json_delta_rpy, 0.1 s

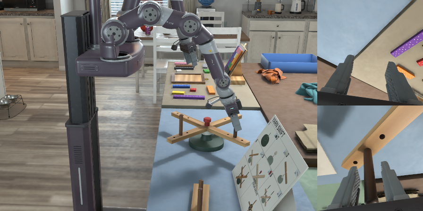R 581 -149 153, 35 3 -94, -8 100 0, 38. L 388 378 309, 27 16 -95, -50 87 1, 54. Base. Camera 331 -1704 808, -6 94 -34, 100 6 0

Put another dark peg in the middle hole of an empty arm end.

{"right": {"position": {"x": -0.4, "y": -1.1, "z": 14.4}}}
